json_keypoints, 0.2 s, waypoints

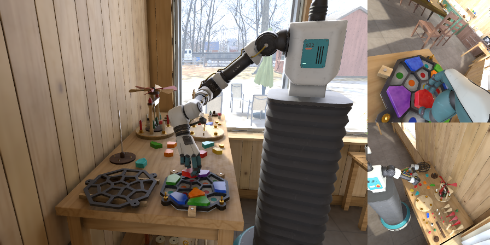R 377 -401 55, 1 0 -100, 72 69 0, 35, tips 15 19 124, 24 70 126, 7 69 125, -10 42 56, -22 42 51. Base. Camera 1131 -130 489, -89 -36 -29, -37 93 0
{"arm": {"points": [376.0, -400.6, 175.2, 356.7, -420.0, 55.2, 396.6, -381.8, 55.3], "thumb": [14.8, 19.5, 124.4], "index": [24.2, 70.1, 125.8], "middle": [6.6, 69.3, 124.9], "ring": [-10.4, 42.1, 56.1], "little": [-21.8, 41.6, 51.0]}, "base": [0.0, 0.0, 0.000]}

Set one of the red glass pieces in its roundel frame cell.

{"arm": {"points": [374.0, -399.7, 157.2, 361.9, -415.0, 37.0, 391.4, -386.8, 37.4], "thumb": [17.2, 35.5, 121.4], "index": [23.1, 61.3, 123.9], "middle": [6.2, 64.0, 123.3], "ring": [-10.4, 43.1, 56.1], "little": [-21.1, 40.7, 51.8]}, "base": [0.3, 0.1, 0.000]}
